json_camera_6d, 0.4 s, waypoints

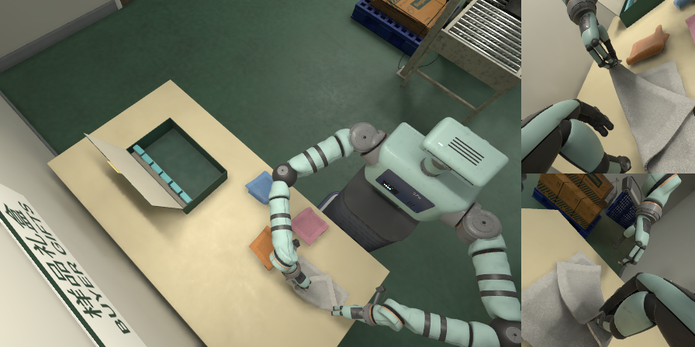R 141 393 1091, -7 41 91, 73 65 -23, 0, tips 11 35 103, 14 47 105, 3 49 104. L 296 492 1068, -7 41 91, 100 1 8, 40, tips 13 -13 104, 18 -66 105, 4 -65 105. Base. Camera 1257, 7 -41 -91
{"right": {"position": [0.141, 0.393, 1.091], "rotation": [0.683, -0.645, 0.341, 0.727, 0.647, -0.231], "gripper": 0.000, "thumb": [0.011, 0.035, 0.103], "index": [0.014, 0.047, 0.105], "middle": [0.003, 0.049, 0.104]}, "left": {"position": [0.296, 0.492, 1.068], "rotation": [-0.022, -0.913, 0.406, 0.997, 0.009, 0.075], "gripper": 0.040, "thumb": [0.013, -0.013, 0.104], "index": [0.018, -0.066, 0.105], "middle": [0.004, -0.065, 0.105]}, "base": [0.000, 0.000, 0.000]}

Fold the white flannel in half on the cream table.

{"right": {"position": [0.129, 0.404, 1.086], "rotation": [0.684, -0.644, 0.344, 0.726, 0.648, -0.230], "gripper": 0.000, "thumb": [0.016, 0.057, 0.092], "index": [0.017, 0.031, 0.097], "middle": [0.004, 0.042, 0.101]}, "left": {"position": [0.286, 0.500, 1.064], "rotation": [-0.018, -0.914, 0.406, 0.997, 0.014, 0.075], "gripper": 0.040, "thumb": [0.013, -0.013, 0.104], "index": [0.017, -0.066, 0.105], "middle": [0.003, -0.066, 0.105]}, "base": [0.001, 0.000, 0.000]}
